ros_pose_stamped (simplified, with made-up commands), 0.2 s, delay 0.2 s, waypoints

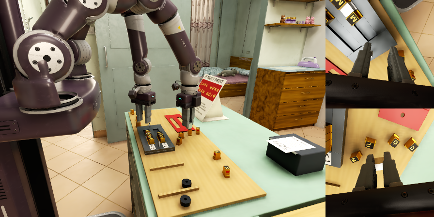R 477 -31 83, 0 -1 -100, 88 48 0, 17. L 318 78 73, -1 0 -100, -69 72 1, 32. Base. Camera 204 -662 375, 25 91 -32, 97 -26 0
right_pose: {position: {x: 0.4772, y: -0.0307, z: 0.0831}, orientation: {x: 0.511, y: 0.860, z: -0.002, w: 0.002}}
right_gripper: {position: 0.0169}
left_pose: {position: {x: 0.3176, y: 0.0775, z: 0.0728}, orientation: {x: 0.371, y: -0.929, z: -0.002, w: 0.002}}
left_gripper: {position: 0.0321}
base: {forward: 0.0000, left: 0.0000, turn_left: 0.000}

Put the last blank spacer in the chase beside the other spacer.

right_pose: {position: {x: 0.4157, y: -0.0043, z: 0.0834}, orientation: {x: 0.621, y: 0.783, z: -0.004, w: -0.001}}
right_gripper: {position: 0.0000}
left_pose: {position: {x: 0.3115, y: 0.1379, z: 0.0735}, orientation: {x: -0.054, y: -0.999, z: -0.001, w: 0.005}}
base: {forward: 0.0005, left: 0.0000, turn_left: -0.001}
